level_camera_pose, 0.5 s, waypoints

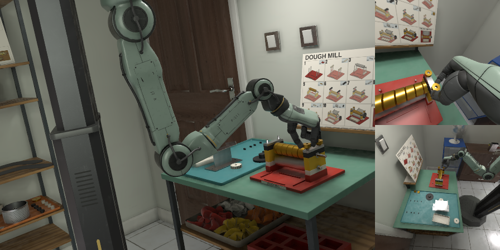R 341 389 1321, 8 95 29, 98 -2 -22, 10, tips 19 37 148, 21 76 149, 9 54 76, -14 52 67. Base. Camera 1300, -3 20 98, 99 16 0
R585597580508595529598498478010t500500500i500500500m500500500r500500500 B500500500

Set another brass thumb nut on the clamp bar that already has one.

R585597580514595526590498457000t502513496i502487496r499500499
